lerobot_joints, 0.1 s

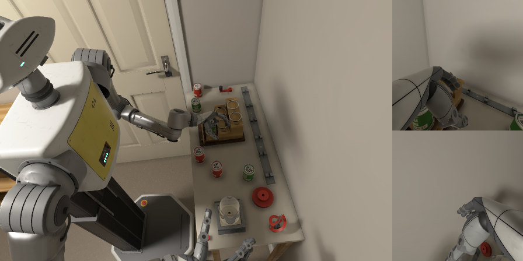R joints -13 35 20 136 -119 49 -83, 477 -257 1266, 54 84 1, 78 -49 -39, 104, tips 9 -10 133, 25 112 135, 7 113 135, -11 113 131. L joints -17 24 -28 116 -36 -53 110, 488 270 957, 58 -30 -76, -61 -78 -15, 70, tips 12 -8 134, 26 -93 135, 7 -94 136, -11 -44 71. Torso joints 924. Base. Camera 464 -420 1894, -8 60 -80, 99 0 -11
{"right_j1.pos": -12.6, "right_j2.pos": 34.9, "right_j3.pos": 20.0, "right_j4.pos": 135.9, "right_j5.pos": -118.8, "right_j6.pos": 49.0, "right_j7.pos": -83.1, "right_grip.pos": 100, "right_thumb_x.pos": 8.8, "right_thumb_y.pos": -9.9, "right_thumb_z.pos": 133.1, "right_index_x.pos": 24.9, "right_index_y.pos": 112.2, "right_index_z.pos": 134.9, "right_middle_x.pos": 6.5, "right_middle_y.pos": 112.7, "right_middle_z.pos": 135.3, "right_ring_x.pos": -11.4, "right_ring_y.pos": 113.1, "right_ring_z.pos": 131.3, "left_j1.pos": -16.5, "left_j2.pos": 23.6, "left_j3.pos": -27.9, "left_j4.pos": 116.5, "left_j5.pos": -36.3, "left_j6.pos": -52.7, "left_j7.pos": 109.6, "left_grip.pos": 67, "left_thumb_x.pos": 11.6, "left_thumb_y.pos": -8.0, "left_thumb_z.pos": 133.7, "left_index_x.pos": 25.5, "left_index_y.pos": -93.4, "left_index_z.pos": 135.2, "left_middle_x.pos": 6.5, "left_middle_y.pos": -94.0, "left_middle_z.pos": 135.7, "left_ring_x.pos": -10.7, "left_ring_y.pos": -43.6, "left_ring_z.pos": 71.5, "t1.pos": 924.4, "forward.pos": 0.0, "left.pos": 0.0, "turn_left.pos": 0.0}

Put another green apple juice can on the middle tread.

{"right_j1.pos": -12.7, "right_j2.pos": 34.9, "right_j3.pos": 20.0, "right_j4.pos": 135.9, "right_j5.pos": -118.7, "right_j6.pos": 48.8, "right_j7.pos": -83.3, "right_grip.pos": 100, "right_thumb_x.pos": 8.8, "right_thumb_y.pos": -9.9, "right_thumb_z.pos": 133.1, "right_index_x.pos": 24.9, "right_index_y.pos": 112.2, "right_index_z.pos": 134.9, "right_middle_x.pos": 6.5, "right_middle_y.pos": 112.7, "right_middle_z.pos": 135.4, "right_ring_x.pos": -11.4, "right_ring_y.pos": 113.0, "right_ring_z.pos": 131.4, "left_j1.pos": -11.3, "left_j2.pos": 19.9, "left_j3.pos": -31.2, "left_j4.pos": 112.2, "left_j5.pos": -37.4, "left_j6.pos": -53.5, "left_j7.pos": 108.4, "left_grip.pos": 68, "left_thumb_x.pos": 11.1, "left_thumb_y.pos": -7.8, "left_thumb_z.pos": 133.8, "left_index_x.pos": 25.5, "left_index_y.pos": -93.6, "left_index_z.pos": 135.2, "left_middle_x.pos": 6.5, "left_middle_y.pos": -94.1, "left_middle_z.pos": 135.8, "left_ring_x.pos": -10.7, "left_ring_y.pos": -43.9, "left_ring_z.pos": 71.5, "t1.pos": 925.0, "forward.pos": 0.0, "left.pos": 0.0, "turn_left.pos": 0.0}
